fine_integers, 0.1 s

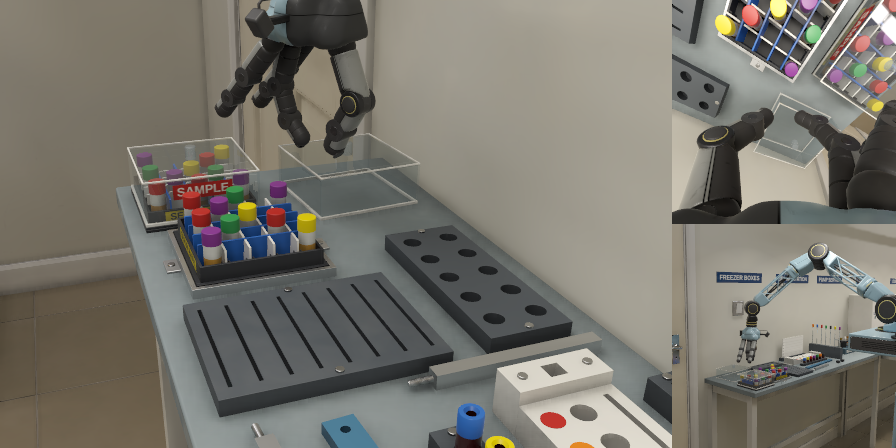R 755 251 110, 2 1 -100, -44 90 1, 28, tips 0 -26 176, 30 125 157, 0 25 178, -30 123 158. Camera 439 -536 370, 36 84 -41, 92 -39 1
75452,25135,11014,-7118,30392,155,2782,0,-2645,17593,3034,12471,15703,0,2467,17849,-3034,12327,15835

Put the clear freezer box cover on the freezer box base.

79331,27986,11221,-3312,31164,-288,2800,0,-2660,17588,3034,12449,15742,0,2476,17844,-3034,12467,15702
